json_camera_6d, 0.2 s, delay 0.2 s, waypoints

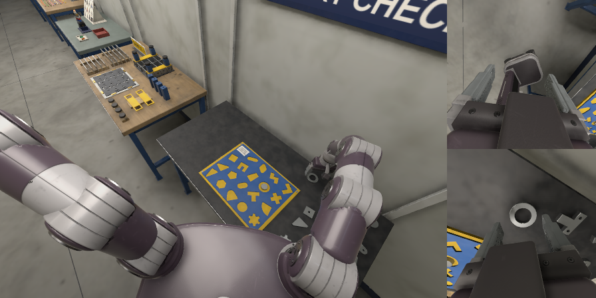R 480 133 925, -1 59 81, 98 17 -12, 74. L -427 237 670, 0 60 80, 65 -61 46, 94. Base. Camera 874, 0 -60 -80
{"right": {"position": [0.480, 0.133, 0.925], "rotation": [0.209, -0.787, 0.581, 0.978, 0.173, -0.117], "gripper": 0.074}, "left": {"position": [-0.427, 0.237, 0.670], "rotation": [-0.763, -0.519, 0.385, 0.646, -0.610, 0.458], "gripper": 0.094}, "base": [0.000, 0.000, 0.000]}

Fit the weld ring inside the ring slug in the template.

{"right": {"position": [0.484, 0.132, 0.926], "rotation": [0.207, -0.791, 0.576, 0.978, 0.167, -0.122], "gripper": 0.074}, "left": {"position": [-0.427, 0.237, 0.670], "rotation": [-0.763, -0.519, 0.386, 0.646, -0.610, 0.458], "gripper": 0.094}, "base": [0.001, 0.000, -0.001]}
